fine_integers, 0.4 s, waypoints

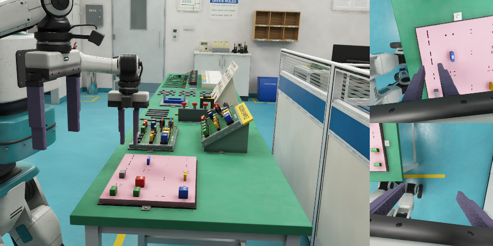R 360 -301 1061, 0 0 -100, 0 -100 0, 128. L 335 212 901, 0 1 -100, 99 15 0, 32. Base. Camera 753 -1013 1280, -18 96 -24, 98 19 3
36002,-30061,106095,31399,-1,6,12800,33493,21208,90080,-20414,-23834,-98,3161,0,0,0

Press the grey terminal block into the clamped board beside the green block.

35997,-30074,106079,31419,3,-2,12800,35149,10946,89133,-20461,-23880,-41,3161,0,-1,-1
